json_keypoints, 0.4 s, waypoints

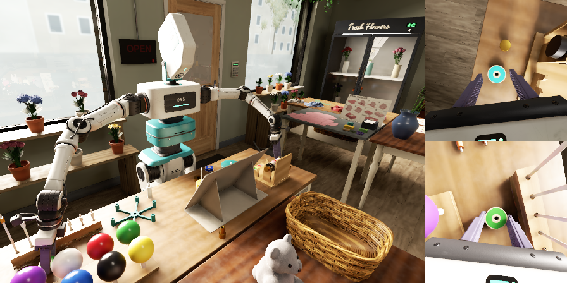R 378 -725 17, -9 -20 -98, -92 39 0, 55. L 448 570 61, 20 9 -98, 38 -92 0, 72. Base. Camera 1174 -702 733, -68 63 -38, 67 74 3
{"right": {"points": [388.3, -700.4, 133.6, 412.2, -739.2, 16.4, 343.4, -710.2, 16.6]}, "left": {"points": [423.4, 559.7, 178.0, 465.4, 527.5, 61.0, 430.2, 612.3, 61.0]}, "base": [0.0, 0.0, 0.000]}

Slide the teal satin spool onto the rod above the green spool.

{"right": {"points": [390.1, -581.6, 215.5, 423.5, -608.2, 98.5, 356.8, -608.3, 98.5]}, "left": {"points": [423.4, 559.5, 178.2, 465.4, 527.4, 61.1, 430.3, 612.2, 61.2]}}
